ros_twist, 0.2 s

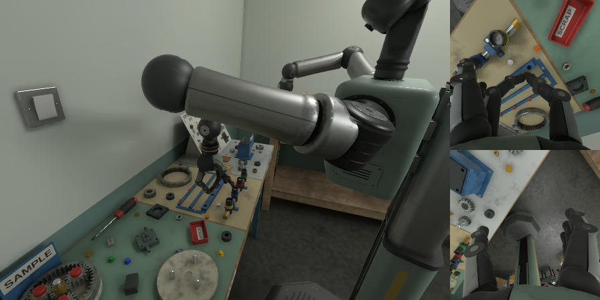R 471 -365 175, 0 -1 -100, -48 -88 1, 126, tips 0 -75 145, 23 74 147, 0 74 147, -23 74 147. L 465 206 99, -2 2 -100, 38 92 1, 1, tips 0 12 144, 23 -88 140, 0 -7 145, -23 -79 145. Base. Camera 26 685 553, 56 -72 -42, -78 -63 3

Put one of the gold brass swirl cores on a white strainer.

right_twist: {linear: {x: 0.000, y: 0.000, z: 0.000}, angular: {x: 0.00, y: 0.00, z: 0.00}}
right_gripper: {position: 0.126}
right_thumb: {thumb_x: 0.000, thumb_y: 0.000, thumb_z: 0.000}
right_index: {index_x: 0.000, index_y: 0.000, index_z: 0.000}
right_middle: {middle_x: 0.000, middle_y: 0.000, middle_z: 0.000}
right_ring: {ring_x: 0.000, ring_y: 0.000, ring_z: 0.000}
left_twist: {linear: {x: -0.104, y: -0.215, z: 0.034}, angular: {x: 0.04, y: 0.07, z: -0.11}}
left_gripper: {position: 0.000}
left_thumb: {thumb_x: 0.000, thumb_y: 0.000, thumb_z: 0.000}
left_index: {index_x: 0.000, index_y: 0.000, index_z: 0.000}
left_middle: {middle_x: 0.000, middle_y: 0.000, middle_z: 0.000}
left_ring: {ring_x: 0.000, ring_y: 0.000, ring_z: 0.000}
cmd_vel: {linear: {x: 0.000, y: 0.000}, angular: {z: 0.00}}
